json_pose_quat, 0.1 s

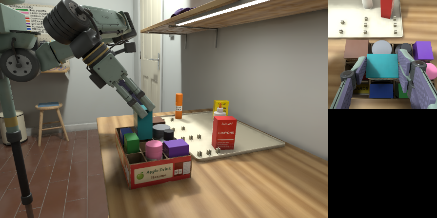R 581 -315 951, 64 5 -77, 7 -100 0, 50. Base. Camera 495 -831 1082, 26 93 -26, 96 -27 2
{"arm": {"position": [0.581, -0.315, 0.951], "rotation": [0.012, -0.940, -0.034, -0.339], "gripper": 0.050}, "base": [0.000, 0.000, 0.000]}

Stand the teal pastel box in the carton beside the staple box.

{"arm": {"position": [0.580, -0.316, 0.941], "rotation": [0.014, -0.939, -0.033, -0.343], "gripper": 0.040}}
